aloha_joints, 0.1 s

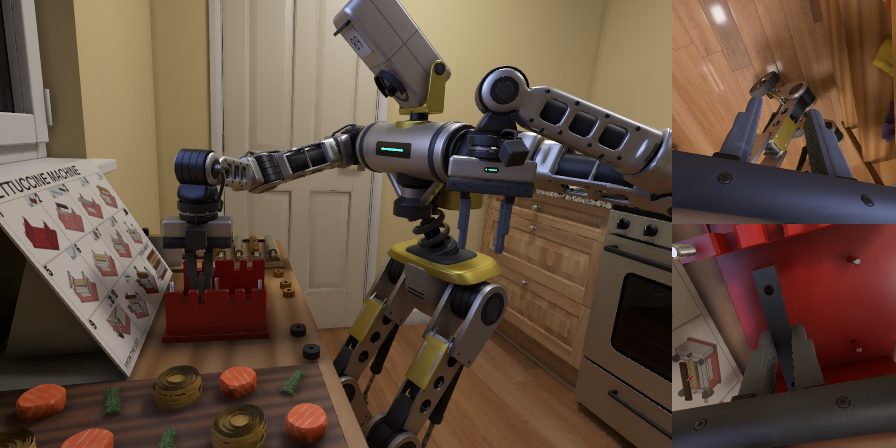R joints 74 0 -67 55 -116 98 162, 537 4 66, 0 0 -100, -93 37 0, 15. L joints 120 100 -91 142 -70 111 -94, 220 340 197, 0 0 -100, 64 -77 0, 40. Torso joints 340. Base. Camera 709 703 341, -53 -82 -22, -84 54 5
[2.086, 1.753, -1.586, 2.486, -1.221, 1.934, -1.646, 0.36, 1.298, -0.001, -1.176, 0.959, -2.025, 1.716, 2.820, 0.14, 0.340, 0.000, 0.000, 0.000]

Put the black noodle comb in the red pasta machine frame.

[2.087, 1.752, -1.586, 2.487, -1.220, 1.934, -1.644, 0.36, 1.287, -0.017, -1.190, 0.927, -2.035, 1.698, 2.810, 0.00, 0.340, 0.000, 0.000, 0.000]
